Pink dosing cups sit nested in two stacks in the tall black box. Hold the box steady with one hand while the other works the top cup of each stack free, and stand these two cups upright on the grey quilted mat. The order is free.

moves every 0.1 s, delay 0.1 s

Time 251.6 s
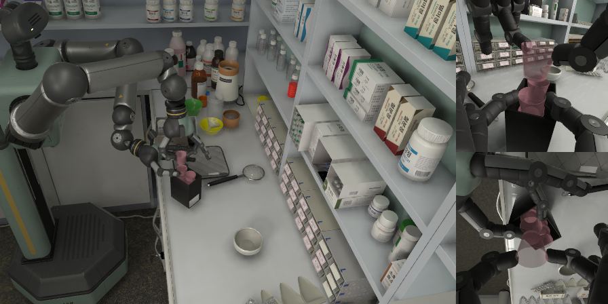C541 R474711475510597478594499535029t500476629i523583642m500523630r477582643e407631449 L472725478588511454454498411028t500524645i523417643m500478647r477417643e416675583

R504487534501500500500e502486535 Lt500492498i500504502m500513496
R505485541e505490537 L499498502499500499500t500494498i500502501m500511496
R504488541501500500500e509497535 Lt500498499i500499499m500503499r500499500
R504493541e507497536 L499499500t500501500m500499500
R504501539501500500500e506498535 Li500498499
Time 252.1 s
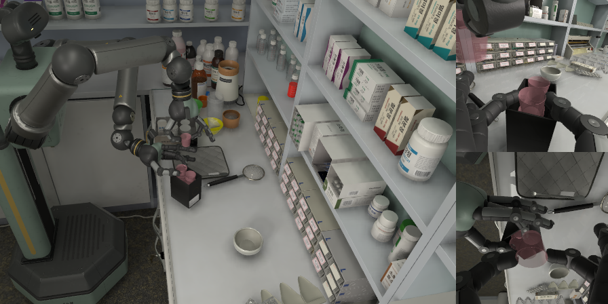C541 R476705493509597479594498535029t500476629i523583642m500523630r477582643e409626466 L472725478588510454454498411028t500524645i523420644m500478646r477417643e416674583

R503510538e510503530 Lt500501500m500499500
R503521533 Lt500501500m500499500
R503531529 Lt500503500m500497500
R502540525500500500500 L499499500t500508500i500493496m500493500r500494496
R501545522499500500500 Lt500512500i500487492m500488500r500490493
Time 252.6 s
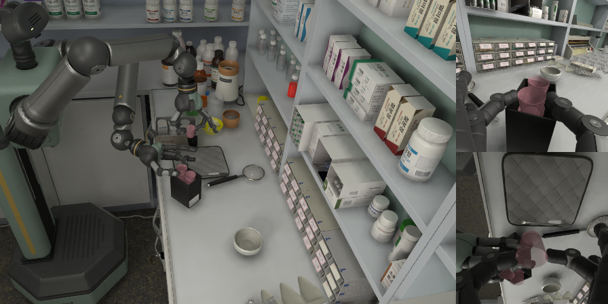C541 R479713512509597479594499534029t500476629i523583642m500523630r477582643e414629480 L472725478588510454454498411033t500526645i523418643m500475647r477417643e416674582

R501544519 Lt500516500i500485490m500486500r500486490
R501540517499500499500 Lt500519499i500487491m500488500r500488491
R500535515 Lt500521499i500491493m500490500r500490493
R500530512 Lt500521498m500490500r500494495
R500523510 Lt500509500i500497497m500492500r500496497
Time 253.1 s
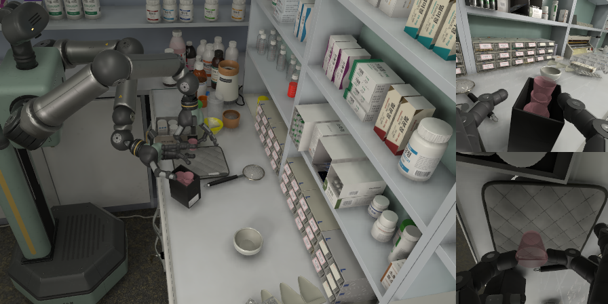C541 R480737522509597477594499534029t500476629i523583642m500523630r477582643e425641487 L472725478588510454454498411069t500546644i523401632m500459647r477401632e416674582

R500516507 Lt500500501
R499511504 Lt500495501
R498507502
R498504501
R499504500
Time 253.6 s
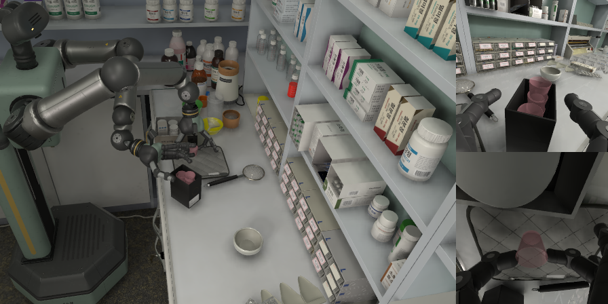C541 R480746525509597477594499534029t500476629i523583642m500523630r477582643e429646489 L472725478588510454454498411082t500552645i523398629m500452647r477397629e416674582

R499503500t500504498m500496499
R499502500499500500500
R499501501
Rt500502499m500497499
Rt500501500m500499500
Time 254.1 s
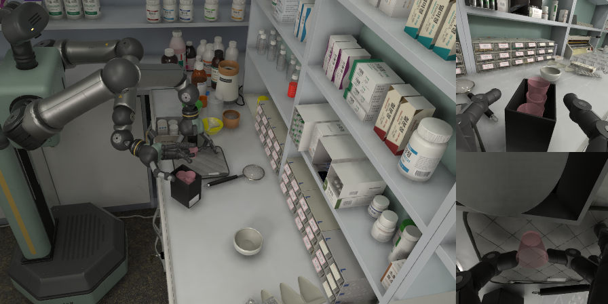C541 R480748525509597477594499534029t500477628i523583642m500523630r477582643e429647489 L472725478588510454454498411082t500551645i523398629m500452647r477397629e416674582

Rt500499500m500501500
hold
Rt500498501m500501500
Rm500501500
Rt500496501m500503500
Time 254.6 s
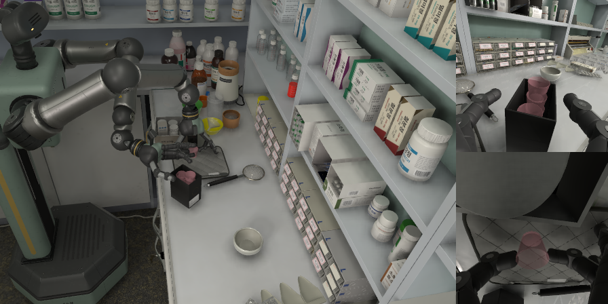C541 R480748525509597477594499535032t500475628i523583642m500525630r477582643e429647489 L472725478588510454454498411082t500551645i523398629m500452647r477397629e416674582

Rt500493500i500506496m500506500r500507496
Rt500492501i500511493m500507500r500513492
Rt500494500i500512492m500505500r500513491
Ri500509494r500512492
Ri500507495r500509493
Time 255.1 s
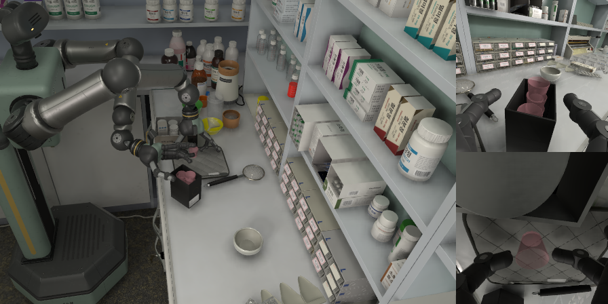C541 R480748525509597477594499535046t500468629i523593636m500531631r477594636e429647489 L472725478588510454454498411082t500551645i523398629m500452647r477397629e416674582

Ri500505497r500506495
Ri500504497r500503498
Ri500504497r500502498
Rr500504496 L499503500501500501500
L500507500
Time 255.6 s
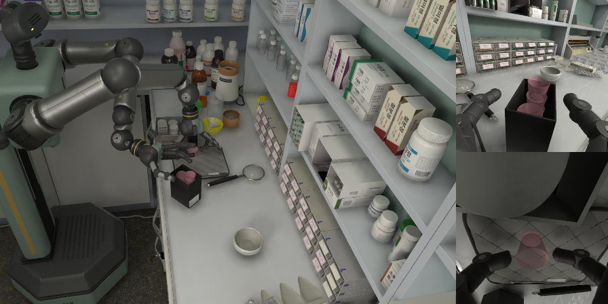C541 R480748525509597477594499535047t500467629i523601630m500532631r477600631e429647489 L472725478588510454454498411082t500551645i523398629m500452647r477397629e416674582

Ri500501499 L500510500501500501500
L500512499502500502500
R499496500 L500512499
R499492501 L500510499501500501500
R498486501 L500509500501500501500
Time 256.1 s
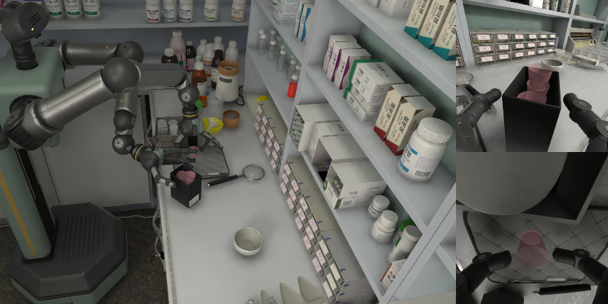C541 R480747525509597477594499535047t500467629i523602629m500532631r477603629e429647489 L473731477588514455454499411082t500551645i523398629m500452647r477397629e416677581

R498481499 L500508500501500501500
R500473492499500502500 L499506500501500501500
R501465485499501504500 L499504500501500501500t500499500m500502500
R502459481498502504500 L499502500t500495500m500505500
R502456478498502504500e486483507 L499500501t500492500m500508500
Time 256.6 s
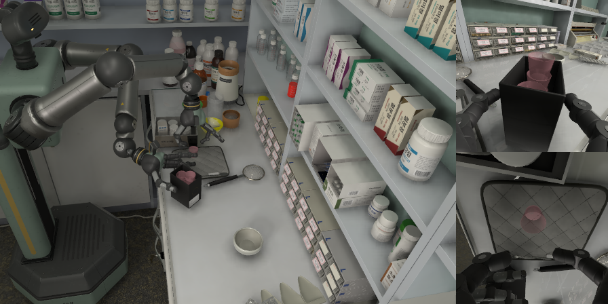C541 R481733521506597476594503534047t500467629i523602629m500532631r477603629e426642488 L473736477588517455454500411081t500551645i523398629m500452647r477397629e416679579

R501459476498501504500e483481511 Lt500489500m500510500
R501462474498501504500e485484510 Lt500491500m500512500
R501471470e492491500 Lt500493500m500511500
R501480466499500501500e497496486 Lt500492500m500505500
R500490461500499500500 Lt500496500i500501501m500505499
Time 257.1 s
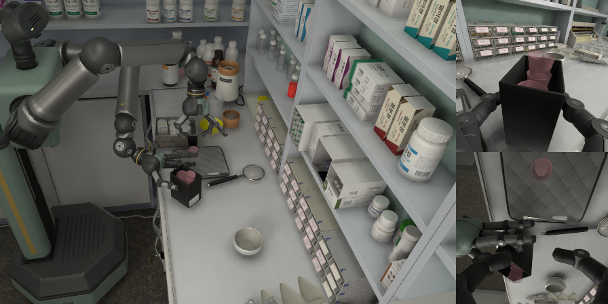C541 R482714506499596474594509532047t500467629i523602629m500532631r477603629e418632489 L473736477588517455454500411060t500542645i523398629m500464647r477397629e416679579

R499498459501499499500 Lt500492499i500503503m500512497r500503503
R498504457501499498500 Lt500489498i500506505m500519495r500507506
R498507457501498497500 Li500506505m500518496r500508506
R497509461501499496500 Lt500486498i500506505m500519496r500507506
R496511467501499496500e496508462 Li500506505r500506505
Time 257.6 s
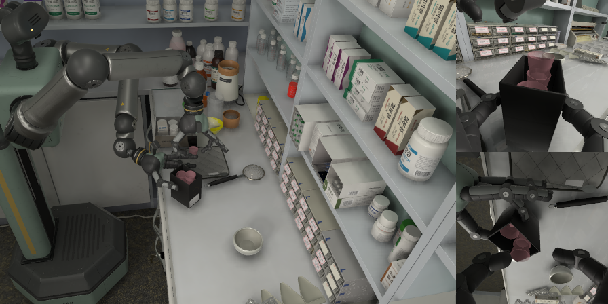C541 R483715482503597476594506535047t500467629i523602629m500532631r477603629e415631468 L473736477588517455454500411058t500540645i523403634m500465646r477404635e416679580

R496511474501499497500e498510468 Li500507505r500507504
R496511480501500497500e498510473 Li500507504
R496510485500500497500e498509479 Lt500487498i500507504r500503502
R496508490500500497500e500509484 Li500507504
R498504495e501507491 Li500507504
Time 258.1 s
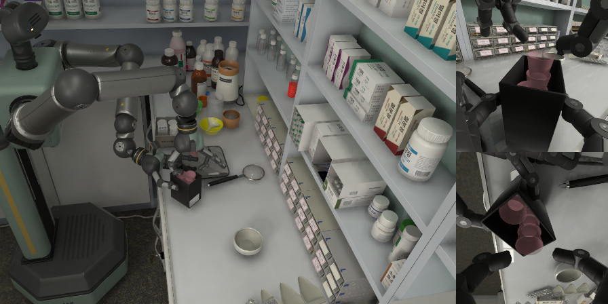C541 R481721470509597478594499535047t500467629i523602629m500532631r477603629e412635450 L473736477588517455454500411057t500540645i523413640m500465646r477415643e416679580

Li500507504
hold
hold
hold
hold
R498502501t500500501m500499500
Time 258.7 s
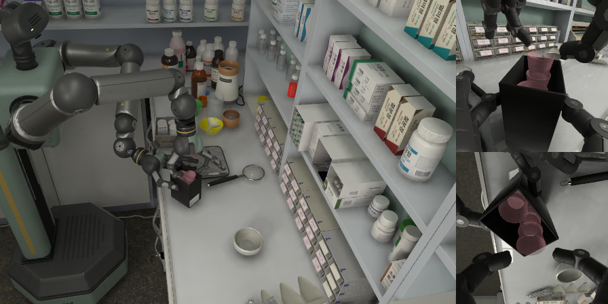C541 R481722469510597478594499535047t500467629i523602629m500532631r477603629e412636448 L473736477588517455454500411057t500540645i523421645m500465646r477414642e416679580

R498506502500499500500t500502501i500497503m500495499r500497503
R498508502t500500501i500500501m500499500r500500501
R498507502t500502500i500498502m500496499r500498502
R498505501t500500499i500501499m500502500r500501499
R499503501
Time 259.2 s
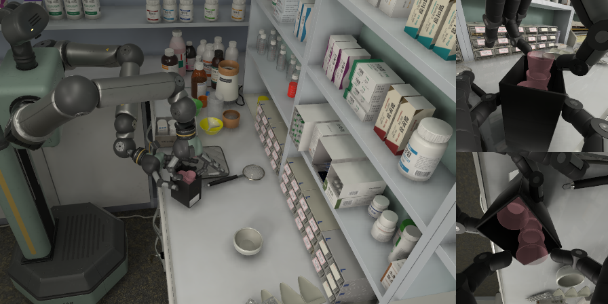C541 R481726469510597478593499536043t500468629i523601631m500529630r477601631e413638447 L473736477588517455454500411057t500540645i523421645m500465646r477414642e416679580

Rt500499500
hold
R499501500r500503497
R499501500500500500500t500505501m500497501
Rt500509501m500493501r500502498 L499499500
Rt500512501m500490500
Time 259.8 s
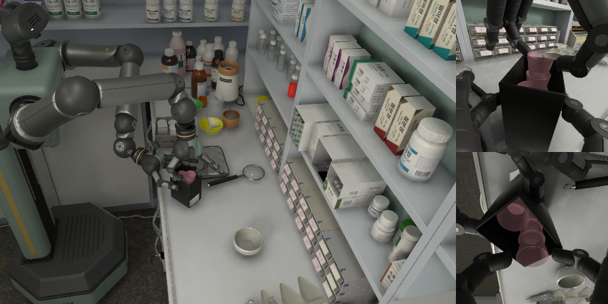C541 R481726469509597478593499536043t500469628i523600631m500530631r477600631e413638447 L473736477588517455454500411057t500540645i523421645m500465646r477414642e416679580

Rt500506501m500495500
Rt500501500i500501499m500497499r500502498
Rt500500499i500497502m500496497r500498501
Ri500495504r500496503
Rt500502499i500494504m500495498r500495504 L499499501
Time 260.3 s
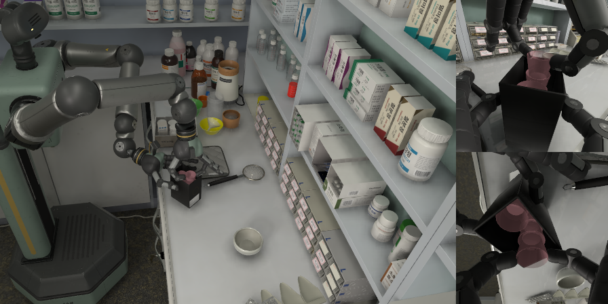C541 R481727469510597478593499536030t500475628i523597634m500523630r477597634e413638447 L473736477588517455454500411057t500540645i523421645m500465646r477414642e416679580

R498499501i500497502
Ri500499501r500499501
hold
R499498500t500503500m500496499
hold
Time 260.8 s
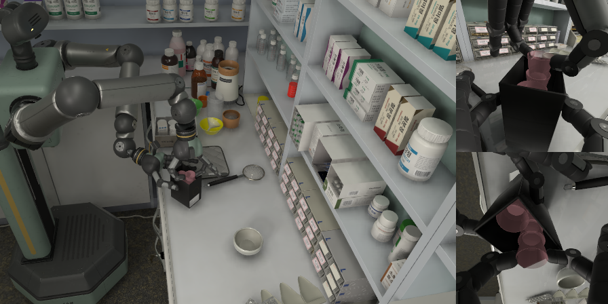C541 R481727469510597478593499536030t500475628i523591639m500523630r477591638e413638447 L473736477588517455454500411057t500540645i523421645m500465646r477414642e416679580

hold
R499498501
hold
R499498501m500496499
Rt500501500i500501499m500497500r500501499
R498497501i500502498r500503498
Ri500503498
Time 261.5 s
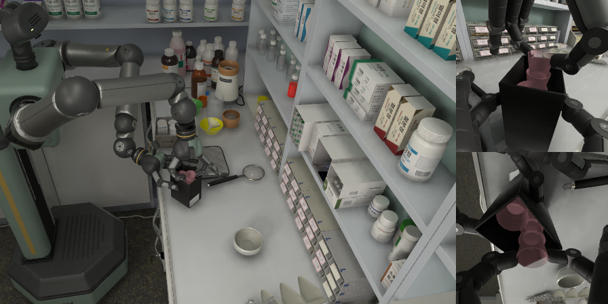C541 R481726469510597478593499536030t500476629i523592638m500523630r477591638e413638447 L473736477588517455454500411057t500540645i523421645m500465646r477413642e416679580

R499498501
Ri500505496r500502499
R499498501
hold
hold
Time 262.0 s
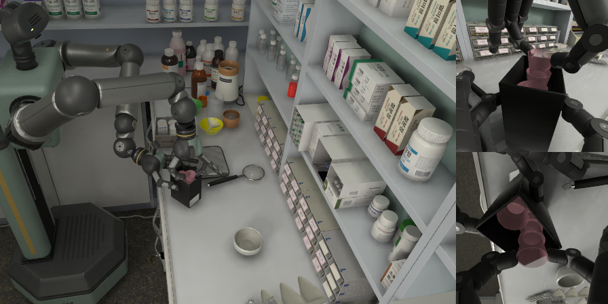C541 R481726469510597478593499536030t500476629i523593637m500523631r477594636e413638447 L473736477588517455454500411057t500540645i523421645m500465646r477413642e416679580

R499498501
R499497501
hold
R498496500
R498493500
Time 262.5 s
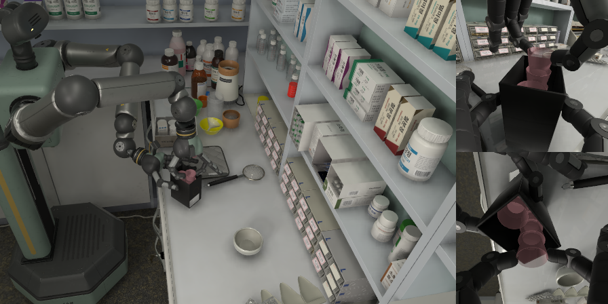C541 R481725469510597478593499536030t500476629i523591638m500523631r477594637e413638447 L473736477588517455454500411057t500540645i523421645m500465646r477413642e416679580

R499491501
R499490501
R499489501
R498490501
R499492501
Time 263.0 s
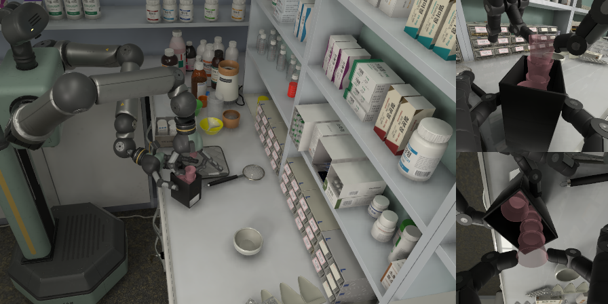C541 R481720469510597478593499536030t500476629i523591638m500523631r477594637e412636448 L473736477588517455454500411057t500540645i523421645m500465646r477413642e416679580

R499494501
hold
hold
R499499500
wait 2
Rt500503498m500495498 Lt500493499m500509499r500499499
Ri500503498r500500499 Lt500501500m500501500r500499500
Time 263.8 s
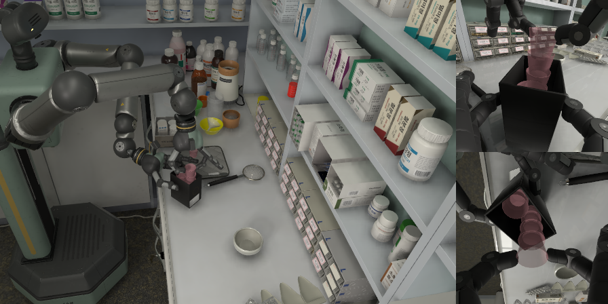C541 R481718469510597478593499536030t500476629i523591638m500523631r477594637e411635448 L473736477588517455454500411057t500540645i523421645m500465646r477413642e416679580

Ri500502499m500494498r500499500 Lm500499500
Rt500503499i500501499r500499501 Lt500501500r500499499
Lm500499500
Ri500499501 Lt500501500i500498499m500499500
Ri500496502r500501499 Lt500505500i500497499m500495500
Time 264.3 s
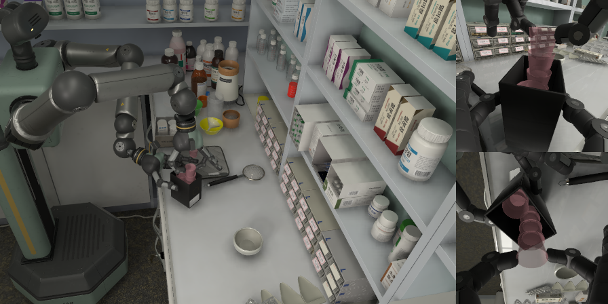C541 R481718469510597478593499536029t500476628i523592638m500523631r477590639e411635448 L473736477588517455454500411061t500542645i523421645m500463646r477414642e416679580

Lt500509500i500487493m500490500r500491494
Lt500509500i500487492m500490500r500488491
Ri500496502 Lt500505500i500489493r500489492
Ri500495503 Li500495496r500491493
Li500489491r500494495
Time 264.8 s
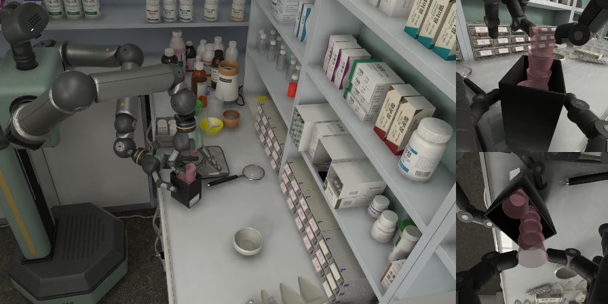C541 R481719469510597478593499536029t500476628i523587640m500523631r477587641e411635448 L473736477588517455454500411079t500550645i523409638m500453646r477404635e416679580

hold
hold
Li500496496r500497497
Li500496496
hold
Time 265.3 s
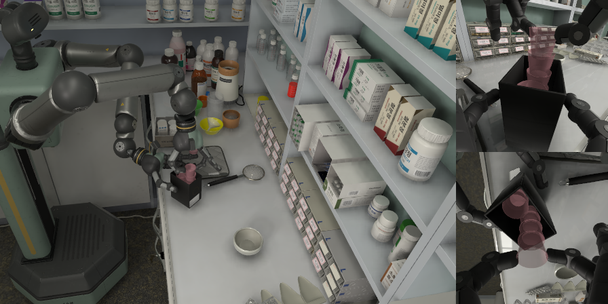C541 R481718469510597478593499536029t500476628i523583643m500523631r477587641e411635448 L473736477588517455454500411080t500550645i523400632m500452646r477401632e416679580

Li500498498
L500496500i500498498
L502492498499500499500
L505488496
L505487495499500499500i500495496
L505486496498500499500
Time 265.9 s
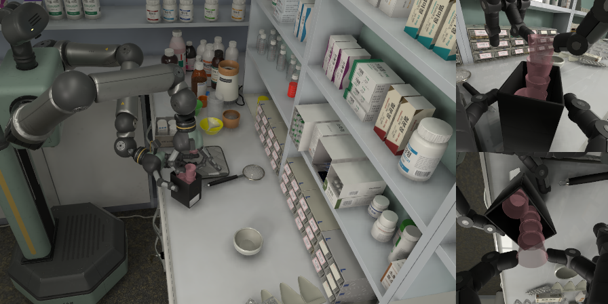C541 R481718469510597478593499536029t500476628i523583643m500523631r477587641e411635448 L475733476588516455454500411080t500550645i523402634m500452646r477400632e416678579

L505487497498500498500i500496496
L505488497t500497500i500497497m500504500r500497497
L503490496t500493500m500508500
L502491497499501499500t500490500m500511500
L502492498t500490500m500512500
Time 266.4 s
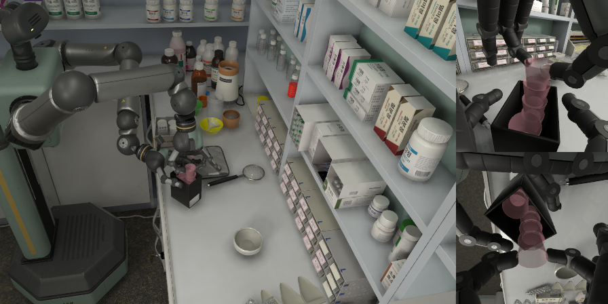C541 R481718469510597478593499536029t500476628i523583643m500523631r477587641e411635448 L478727473588513454454499411075t500548645i523401632m500455646r477400632e415676578

L502493499499500499500t500492500m500512500r500497497
L501494499t500492500m500505500
L500496499t500495500m500505500
Lt500495500m500503500
Lt500495500
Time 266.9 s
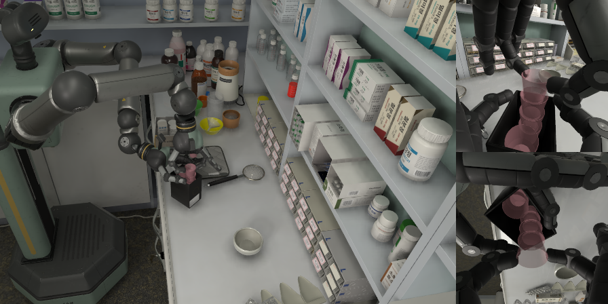C541 R481718469510597478593499536029t500476628i523583643m500523631r477587641e411635448 L479724472588511454454498411051t500536645i523401632m500468646r477401632e415675577

L499500501t500499500m500501500
Lt500496499i500498498m500506499r500497498
L499500501t500498500i500497497m500501500r500496497
L499500501t500497500m500503500r500497497
L499501501i500497498m500498501
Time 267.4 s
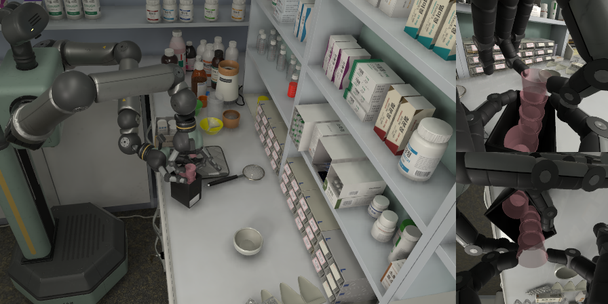C541 R481718469510597478593499536029t500476628i523583643m500523631r477587641e411635448 L480724472588511454454498411042t500532645i523401633m500473646r477399631e415675577

Lt500499500r500498498
L499500501i500496496
L499501501t500498500m500502500r500497497
Lt500495500m500505500
Lt500491500
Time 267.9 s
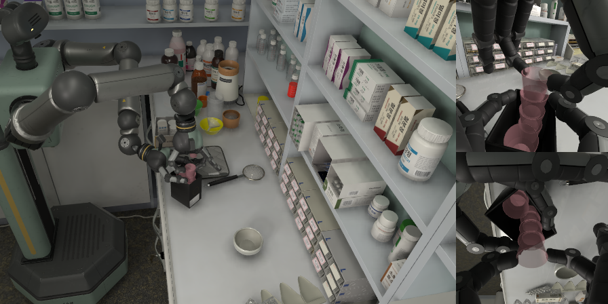C541 R481718469510597478593499536029t500476628i523583643m500523631r477587641e411635448 L480725472588511454454498411041t500531645i523398630m500472647r477399631e415675577

Lt500490500m500505500
L499500501t500494500m500506500
Lt500501500m500506500
Lt500497499i500500501m500505499r500497497
Lt500491497i500503503m500511496r500499499
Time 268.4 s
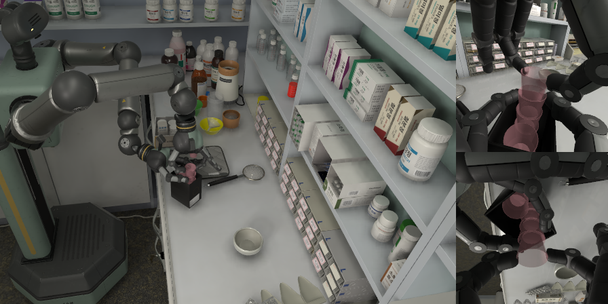C541 R481718469510597478593499536029t500476628i523583643m500523631r477587641e411635448 L479725472588511454454498411031t500525646i523397629m500476647r477401632e415675577

Lt500486496i500506505m500516494r500502502
Lt500485495i500508507m500517493r500505504
Li500507506m500517494r500506505
Li500505504r500506504
Lt500487496i500504503r500505503
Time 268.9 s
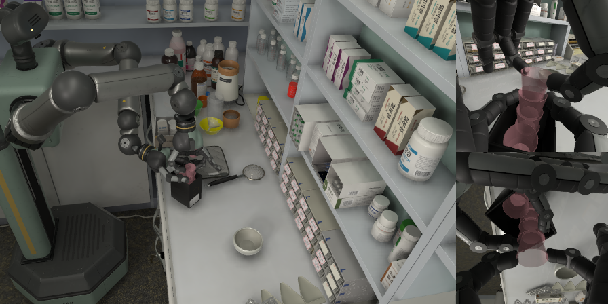C541 R481718469510597478593499536029t500476628i523583643m500523631r477587641e411635448 L480725472588511454454498411028t500524645i523406636m500478646r477405636e415675577

Li500503502r500503502
hold
R498498501
Li500502501
R499497501
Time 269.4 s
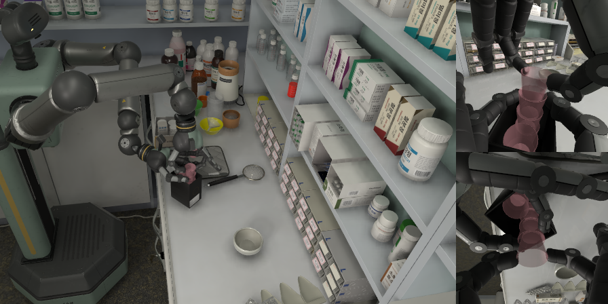C541 R481718469510597478593499536029t500476628i523583643m500523631r477587641e411635448 L480725472588511454454498411028t500524645i523411640m500478646r477414642e415675577

R499495500 Li500503502
R499494501 Li500504502r500498499
R499492501i500498501m500493497
R498488501t500504499m500492496r500503498
R498486501t500505499i500497501m500491496r500502498e497493506 Lt500488496i500503501m500516494
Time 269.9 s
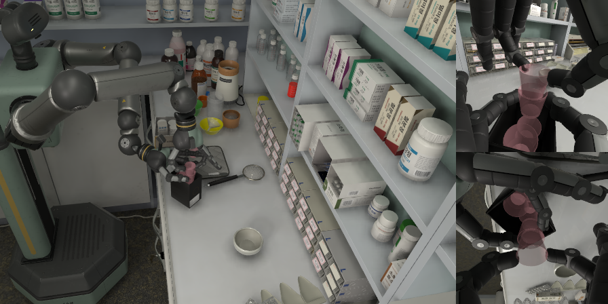C541 R481717469510597478593499536028t500476628i523583643m500522631r477587641e411635449 L480725472588511454454498411025t500522645i523416642m500480646r477412641e415675577

R499486501t500505498i500497501
R499489501t500506498i500497501m500491496r500502499 Lt500488496i500504502m500515495
R499493501m500492497 Li500504502
R499497501t500503499m500496498 Lt500495499m500506498
Ri500501500r500504498 Lt500498500m500502500
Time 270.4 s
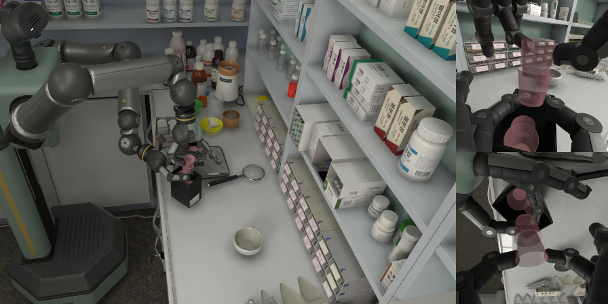C541 R481711469510597478593499536027t500477628i523579645m500521630r477586642e409632451 L480725472588511454454498411002t500512641i523420644m500493642r477412640e415675577

Ri500502499r500503498 Lt500502501m500498502
Ri500503499m500495498 Lt500503502m500496503
R499498501 L499498501t500507502i500494497m500491503r500496497
R499497500 L499498501t500515503i500486492m500482504r500494496
R499497500 L499498501t500520502i500477485m500477503r500488491
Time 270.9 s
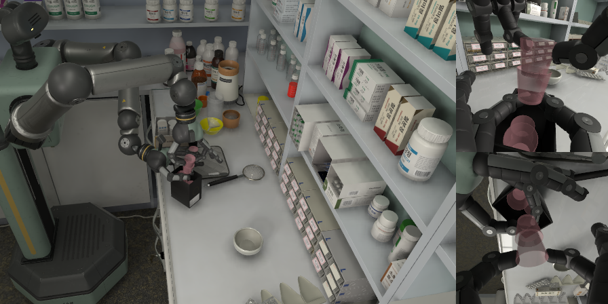C541 R481711469510597478593499536027t500477629i523581644m500522630r477590639e409632451 L480725472588511454454498411005t500514643i523421645m500491644r477411640e415675577

Lt500519502m500479502r500489491
L498498501t500516500i500488491r500491493
Lt500513500m500492500
L499498500m500497500
Lm500500499
